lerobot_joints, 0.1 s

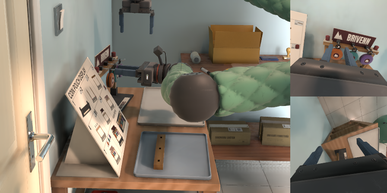R joints 110 56 -101 92 -79 95 -50, 831 -419 226, 0 0 -100, -100 9 0, 110. L joints 87 26 -101 114 -11 -83 100, 844 -67 158, 99 -11 2, -10 -99 -1, 37. Torso joints 470. Camera 597 1504 611, 10 -94 -33, -99 -10 1
{"right_j1.pos": 110.4, "right_j2.pos": 56.4, "right_j3.pos": -101.1, "right_j4.pos": 92.2, "right_j5.pos": -79.5, "right_j6.pos": 94.6, "right_j7.pos": -49.5, "right_grip.pos": 100, "left_j1.pos": 87.4, "left_j2.pos": 26.0, "left_j3.pos": -100.8, "left_j4.pos": 113.8, "left_j5.pos": -10.6, "left_j6.pos": -83.1, "left_j7.pos": 99.6, "left_grip.pos": 34, "t1.pos": 469.6}

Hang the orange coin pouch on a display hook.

{"right_j1.pos": 110.6, "right_j2.pos": 56.4, "right_j3.pos": -101.1, "right_j4.pos": 92.2, "right_j5.pos": -79.4, "right_j6.pos": 94.7, "right_j7.pos": -49.6, "right_grip.pos": 100, "left_j1.pos": 87.8, "left_j2.pos": 26.7, "left_j3.pos": -101.0, "left_j4.pos": 117.9, "left_j5.pos": -10.3, "left_j6.pos": -86.3, "left_j7.pos": 99.0, "left_grip.pos": 70, "t1.pos": 467.0}
